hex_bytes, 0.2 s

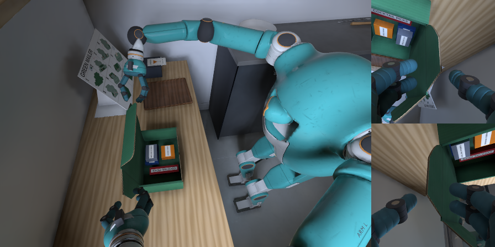R -213 493 502, -11 69 -71, 98 -4 -19, 37, tips 0 -28 145, 12 27 147, -12 27 146. L -154 489 114, -30 69 65, -89 4 -45, 37, tips 0 27 146, 12 -26 147, -12 -27 147. Base. Camera 1508, 0 80 60, 100 0 0

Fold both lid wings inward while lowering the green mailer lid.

8037FB84F800800800B498008008008008008008008008007E881488D800800800B54800800800800800800800800800800800800
